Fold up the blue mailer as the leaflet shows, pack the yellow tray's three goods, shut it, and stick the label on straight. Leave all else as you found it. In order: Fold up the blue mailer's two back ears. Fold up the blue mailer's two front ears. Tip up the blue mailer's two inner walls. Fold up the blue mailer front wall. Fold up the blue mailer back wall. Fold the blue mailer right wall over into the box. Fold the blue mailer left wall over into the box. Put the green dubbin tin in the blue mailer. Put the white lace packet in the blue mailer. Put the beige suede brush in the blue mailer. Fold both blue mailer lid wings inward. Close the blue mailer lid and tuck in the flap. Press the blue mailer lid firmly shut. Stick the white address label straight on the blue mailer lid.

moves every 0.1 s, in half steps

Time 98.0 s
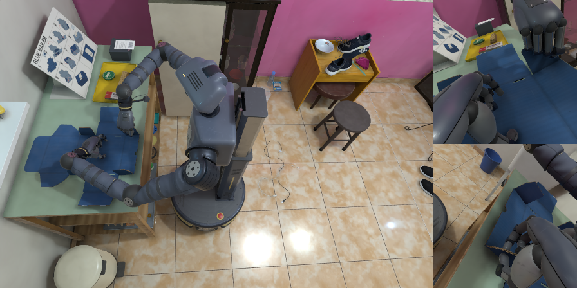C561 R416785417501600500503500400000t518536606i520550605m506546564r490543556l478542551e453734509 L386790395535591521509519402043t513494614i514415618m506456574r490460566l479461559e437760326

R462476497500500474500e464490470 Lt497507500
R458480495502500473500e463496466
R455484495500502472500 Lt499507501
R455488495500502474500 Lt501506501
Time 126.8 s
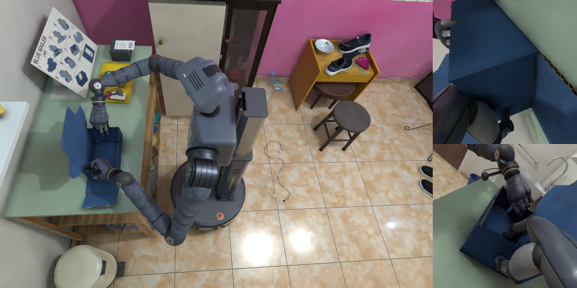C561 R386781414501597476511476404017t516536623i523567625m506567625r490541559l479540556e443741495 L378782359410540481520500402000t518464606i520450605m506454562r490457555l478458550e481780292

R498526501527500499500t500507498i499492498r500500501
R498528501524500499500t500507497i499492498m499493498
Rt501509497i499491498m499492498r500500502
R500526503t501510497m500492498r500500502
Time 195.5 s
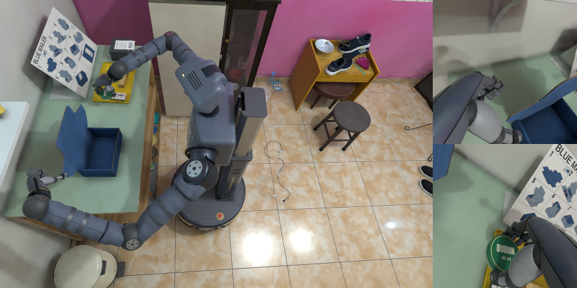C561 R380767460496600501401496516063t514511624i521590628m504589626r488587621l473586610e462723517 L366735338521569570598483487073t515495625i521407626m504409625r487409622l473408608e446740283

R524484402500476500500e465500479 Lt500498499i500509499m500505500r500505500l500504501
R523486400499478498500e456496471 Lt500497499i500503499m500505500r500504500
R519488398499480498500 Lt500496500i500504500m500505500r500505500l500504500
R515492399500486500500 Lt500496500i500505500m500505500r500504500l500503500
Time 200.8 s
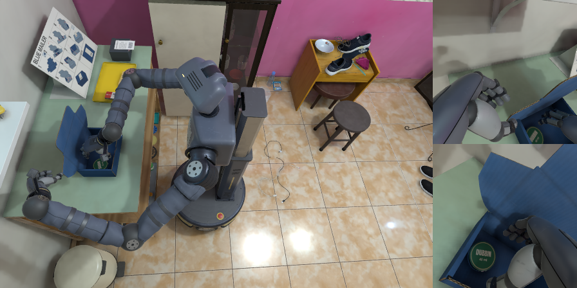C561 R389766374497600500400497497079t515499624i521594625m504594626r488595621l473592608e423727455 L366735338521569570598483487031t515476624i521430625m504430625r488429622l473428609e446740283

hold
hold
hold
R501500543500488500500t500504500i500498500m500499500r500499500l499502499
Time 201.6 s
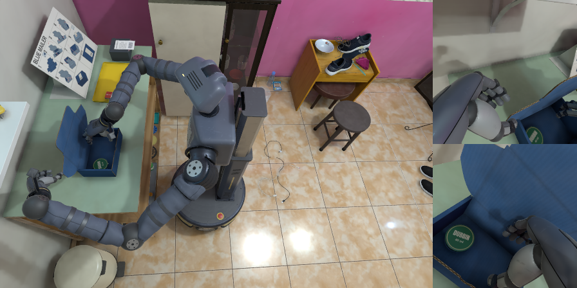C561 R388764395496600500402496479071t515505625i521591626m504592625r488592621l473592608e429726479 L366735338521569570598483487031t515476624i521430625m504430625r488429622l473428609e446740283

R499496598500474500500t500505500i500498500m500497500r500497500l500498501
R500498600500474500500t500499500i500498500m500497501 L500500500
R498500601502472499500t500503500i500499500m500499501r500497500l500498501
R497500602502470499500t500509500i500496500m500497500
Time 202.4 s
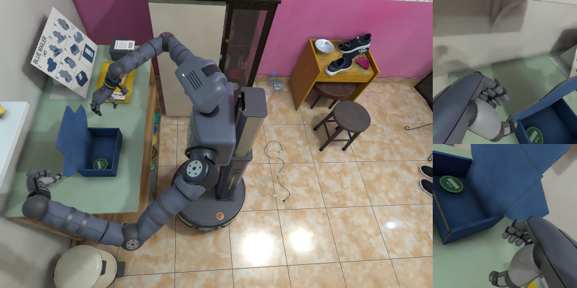C561 R387764438498600498422497437061t515510625i521586626m504586626r488586621l473588609e459722515 L366735338521569570598483487031t515476624i521430625m504430625r488429622l473428609e446740283

R495512596500456500500t500500499i500500499r500499500
R495514593500452500500t500503500i500497500m500497500
R495514593502448499500t500496500i500499500m500499500
R494516592502446499500
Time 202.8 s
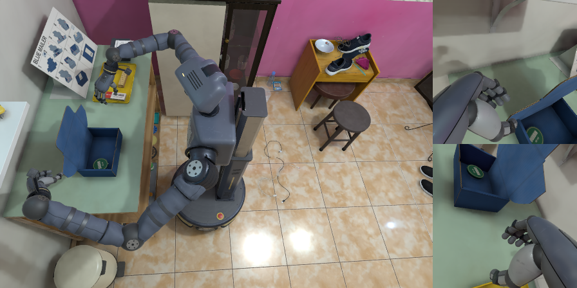C561 R386767459499600497449497414057t515512625i521585626m504584626r488585621l472588609e466723520 L366735338521569570598483487031t515476624i521430625m504430625r488429622l473428609e446740283

R495516591500444500500m500501500
R495518591500444500500t500498500
R494516586500448500500
R495510552500468500500
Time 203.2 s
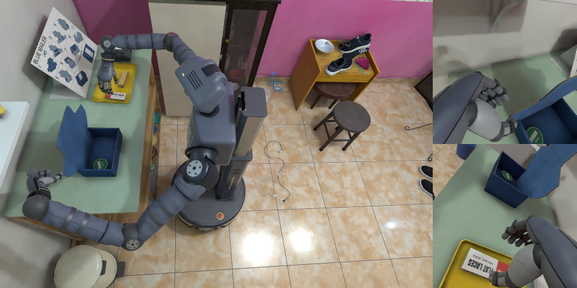C561 R385770479500600496487496401060t515509625i521585626m504585626r488585621l472588609e462725517 L366735338521569570598483487031t515476624i521430625m504430625r488429622l473428609e446740283

R498502517503488500500
hold
hold
hold
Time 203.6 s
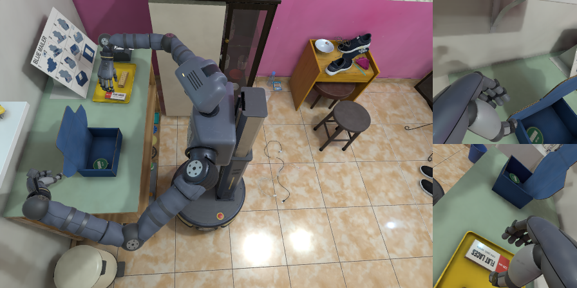C561 R385771481500600497492497400061t515509625i521585626m504585626r488585621l472588609e460726516 L366735338521569570598483487031t515476624i521430625m504430625r488429622l473428609e446740283

hold
R498536497t500502500i500499500m500499500r500498500l500498500
R498568494498502501500t501506500i500497500m500498500e498518497
R498572494t500501500i500499500m500499500l500498500
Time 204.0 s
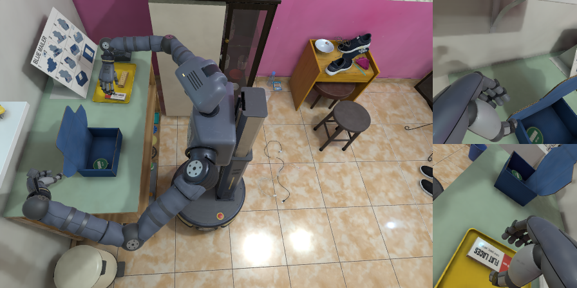C561 R384778480500600497492497400058t515511625i521584626m504584626r488584621l473586609e460728515 L366735338521569570598483487031t515476624i521430625m504430625r488429622l473428609e446740283

R498554497t500505500i500497500m500497500
R499540498t500499500i500499500m500499500
R500530500
R501518502i500501500
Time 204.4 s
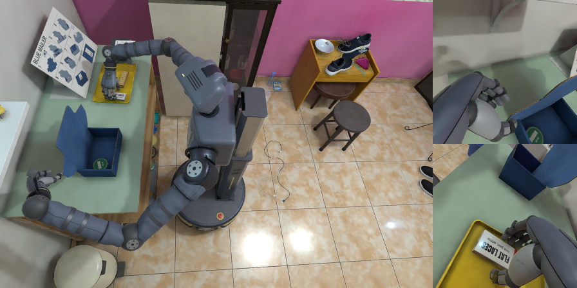C561 R384788480500600496491496400054t515512625i521582626m504582626r488584621l473585609e459731514 L366735338521569570598483487031t515476624i521430625m504430625r488429622l473428609e446740283

R501510504
R501506504
R501506502
R501506502
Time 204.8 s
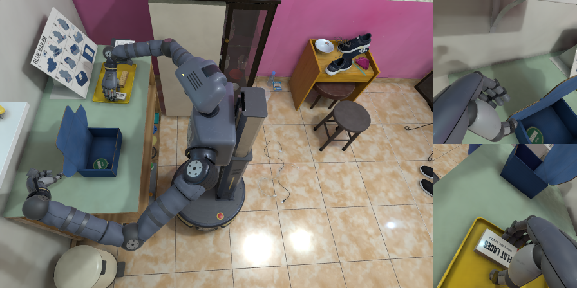C561 R384789480500600496491496400056t515512625i521583626m504582626r488584621l473585609e460732514 L366735338521569570598483487031t515476624i521430625m504430625r488429622l473428609e446740283

Rt500505500i500495500m500495500r500495500l500496500
hold
R500506500i500495500m500494500r500495500l500496500
Rt500504500i500495500m500494500r500495500l500497500
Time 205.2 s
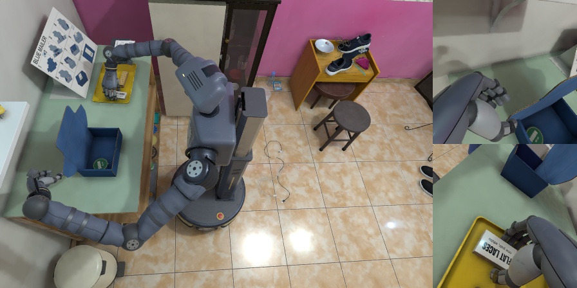C561 R384789481499600497491497400049t515513625i521578626m504577626r488579621l473581609e460732514 L366735338521569570598483487031t515476624i521430625m504430625r488429622l473428609e446740283

Rt500504500i500495500m500494500r500495500l500496500
Rt500500499i500494500m500494500r500495500
Ri500494500m500494500r500495500l500496500
Ri500494500m500499500r500495500l500496500
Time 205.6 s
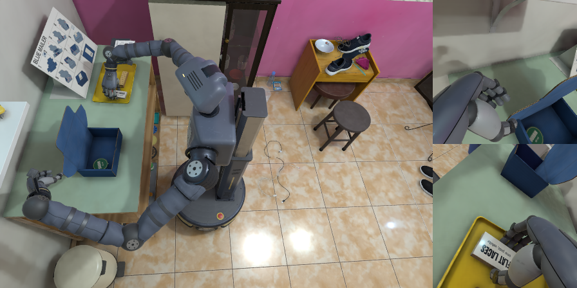C561 R384790480500600497491497400043t515513624i521571626m504571626r488573621l473576609e459732514 L366735338521569570598483487031t515476624i521430625m504430625r488429622l473428609e446740283

Rt500501500i500494499r500495500l500496500
Rt500506500i500498499m500498499r500493500l500491500
Rt500511500i500497499m500496499
Rt501516499i500495499m500495499r500499500
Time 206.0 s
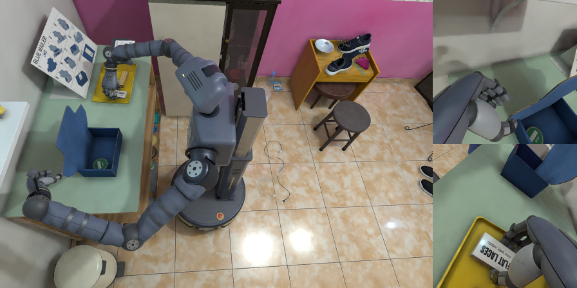C561 R384790480499600497491497400042t515512624i521569625m504569625r488567622l472568610e459732514 L366735338521569570598483487031t515476624i521430625m504430625r488429622l473428609e446740283

Rr500498499
Rt500516498i500493499m500496499l500498500
Rm500495498
Rr500498499
Rm500495499
R502486496
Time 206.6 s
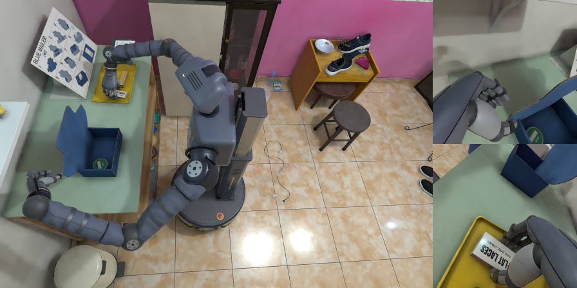C561 R384789480499600497491497400040t516514624i521569626m504568625r487568621l472564610e459732514 L366735338521569570598483487031t515476624i521430625m504430625r488429622l473428609e446740283

R502450493500504500500
R502428486500514500500
R503432475498526501500
R503454462498538501500e527476522
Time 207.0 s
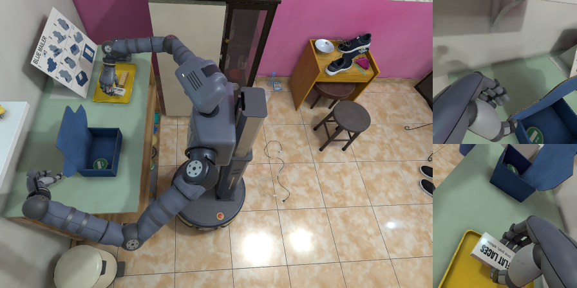C561 R384778477499600497481497402040t516514624i521569626m504568626r487568621l472564610e463728517 L366735338521569570598483487031t515476624i521430625m504430625r488429622l473428609e446740283

R501470453500546500500
R502480448499552498500
R504482443500554500500
R504484443500556500500
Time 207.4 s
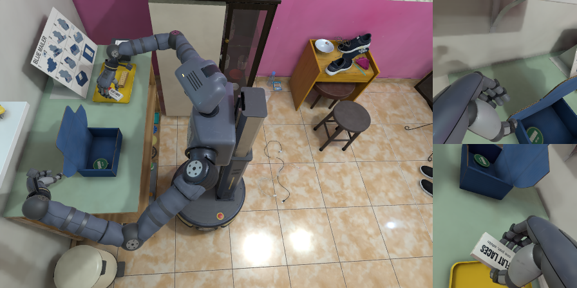C561 R385772466498600498446497416040t516514624i521569626m504568626r487568621l472564610e468724521 L366735338521569570598483487031t515476624i521430625m504430625r488429622l473428609e446740283

R504484443498556501500
R504482443498556501500
R504484443499556498500
R502484442499554498500
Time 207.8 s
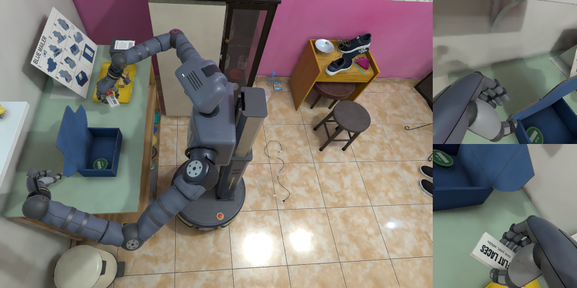C561 R386769454497600499417497445040t516514624i521569626m504568626r487568621l472564610e467722521 L366735338521569570598483487031t515476624i521430625m504430625r488429622l473428609e446740283

R502484442498554501500e460498478
R501484440498552501500
R500486436498546501500t499515498r501499500
R503490429500538500500
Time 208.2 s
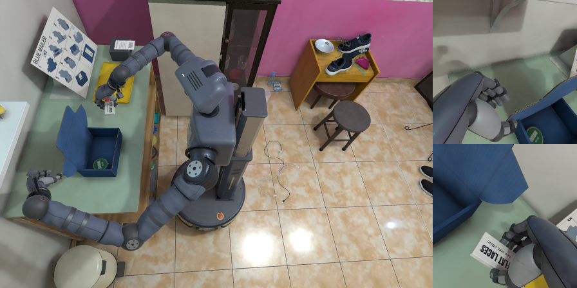C561 R386766440496600499402496479040t516514624i521569626m504568626r488568621l472564610e456723514 L366735338521569570598483487031t515476624i521430625m504430625r488429622l473428609e446740283

R502492422500530500500
R501496415500520500500e428502432
R502500409500512500500
R501500405500506500500
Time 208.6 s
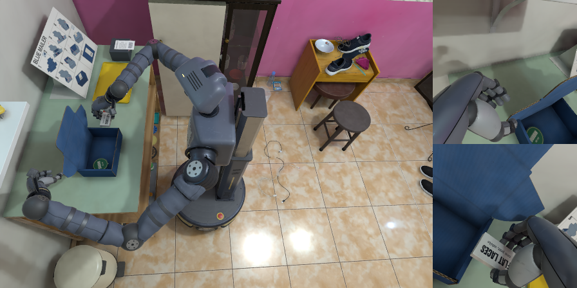C561 R386765422496600500400496496040t515514624i521569626m504569626r488569622l472564610e441725500 L366735338521569570598483487031t515476624i521430625m504430625r488429622l473428609e446740283

R500502400
R500502400
R502502399e453498412
R502502422e467496429
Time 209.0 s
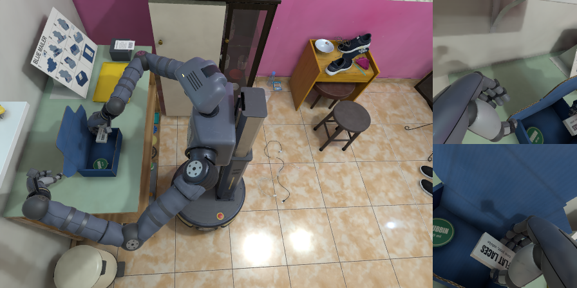C561 R387765403497600500400497497040t515514624i521569626m504569626r488569622l472564610e430726481 L366735338521569570598483487031t515476624i521430625m504430625r488429622l473428609e446740283

R501500463e485500466
hold
hold
R500498503
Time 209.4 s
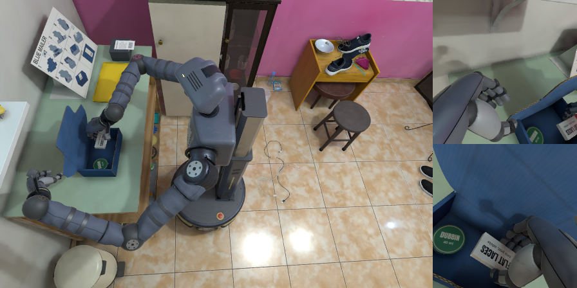C561 R387765396496600500400496497040t515514624i521569626m504569626r488569622l472564610e428726476 L366735338521569570598483487031t515476624i521430625m504430625r488429622l473428609e446740283

hold
R499506498
R496534501
R493564501
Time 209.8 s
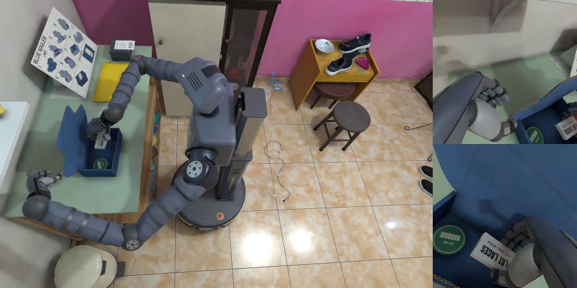C561 R386768395496600500400496497040t515514624i521569626m504569626r488569622l472564610e428728476 L366735338521569570598483487031t515476624i521430625m504430625r488429622l473428609e446740283

R491578502
R490576500500498500500
R494562499
R497546500e505518496
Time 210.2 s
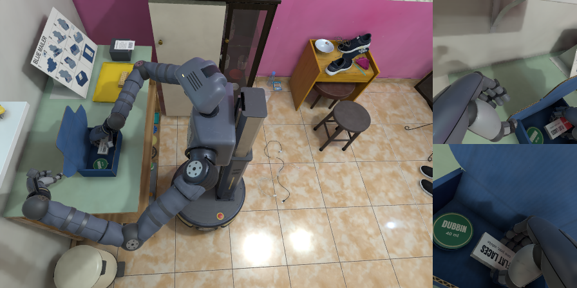C561 R384784396497600500400497496040t515514624i521569626m504569626r488569622l472564610e430736476 L366735338521569570598483487031t515476624i521430625m504430625r488429622l473428609e446740283

R500532500500500500500e502508496
R501526502
R500516500
hold
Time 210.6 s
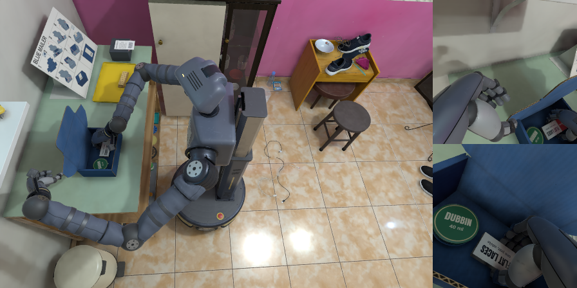C561 R384790395497600500400497496040t515514624i521569626m504568626r488569622l472564610e431738476 L366735338521569570598483487031t515476624i521430625m504430625r488429622l473428609e446740283

hold
Rt500512499i499495499m501496499
Rt500504500i500498500m500499500r500499500
Rt500499500i500501500m500501500r500501500l500501500
Rt500498500i500502500m500502500r500502500l500503500
Rt500497500i500503500m500503500r500504500l500504500
Rt500496500i500504500m500504500r500505500l500505500
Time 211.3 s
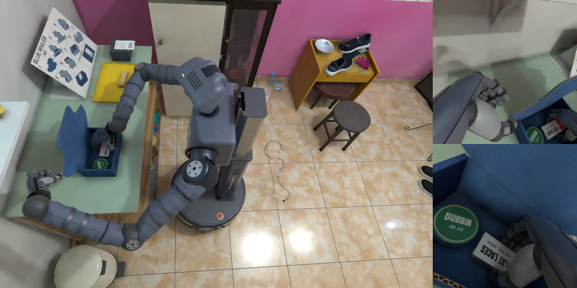C561 R384790395497600500400497496046t515511624i521572626m504571626r488572622l472568610e431738476 L366735338521569570598483487031t515476624i521430625m504430625r488429622l473428609e446740283

Rt500495500i500510500m500511500r500511500l500513500
Rt500497500m500509499l500515500
Rt499500500
Rt500504500
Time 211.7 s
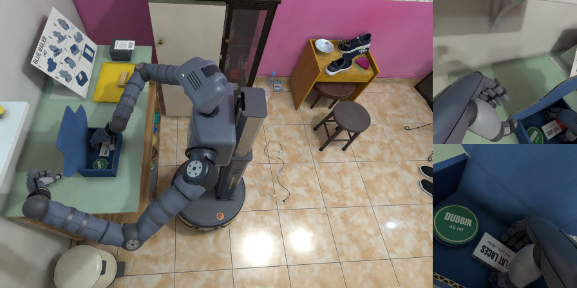C561 R384790395497600500400497496058t515508624i521581626m504581625r488581622l472583610e431738476 L366735338521569570598483487031t515476624i521430625m504430625r488429622l473428609e446740283

R503494500t500505500
R503466500
R504436502r499500500
R507422505
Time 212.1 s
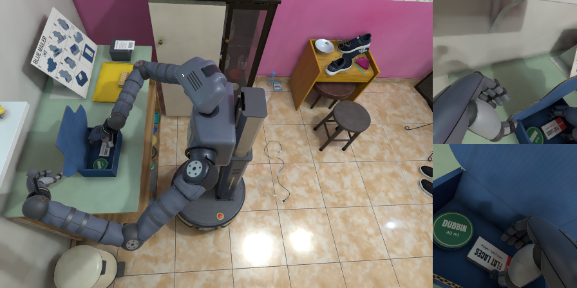C561 R385780396497600500400497496054t515512624i521581626m504581625r488582622l472583610e430735476 L366735338521569570598483487031t515476624i521430625m504430625r488429622l473428609e446740283

R512422508e493458511
R514422512e496456514
R514428514e498462514
R509456511
